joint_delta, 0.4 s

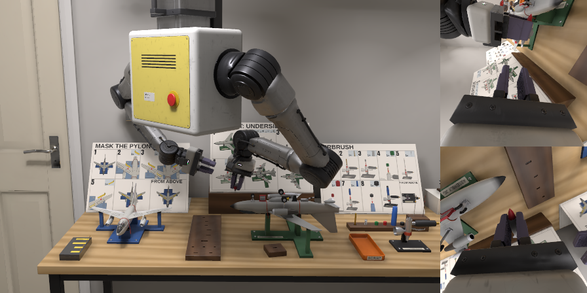R joints 41 12 -83 108 -131 90 58, 297 74 175, -10 17 -98, -51 83 20, 13. L joints 53 68 -125 130 -84 -36 -146, 279 189 222, 58 -76 -30, -17 24 -96, 19. Torso joints 692. Base. Camera -791 -967 643, 68 70 -21, 72 -69 0

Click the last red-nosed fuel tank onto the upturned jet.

R464627580636494589741487 L502505501505503502497500 B500500500
